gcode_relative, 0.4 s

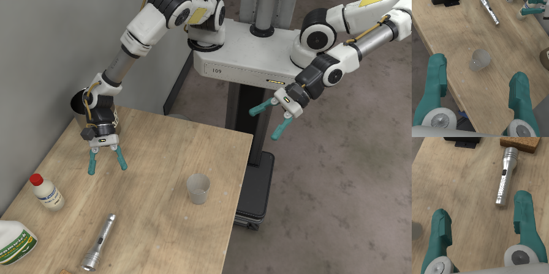R 593 -310 193, 71 35 -62, 45 -89 1, 72. L 438 77 331, 59 -60 -55, -66 -75 11, 72. Camera 974 65 919, -60 -16 -78, -27 96 1

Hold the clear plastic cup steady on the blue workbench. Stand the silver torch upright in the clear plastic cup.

T1 G91 G1 X39.5 Y1.7 Z-28.8 A-0.2 B1.5 C-7.7 S72.0
T2 G91 G1 X11.5 Y-51.7 Z-64.9 A-3.1 B-5.4 C-3.6 S72.0
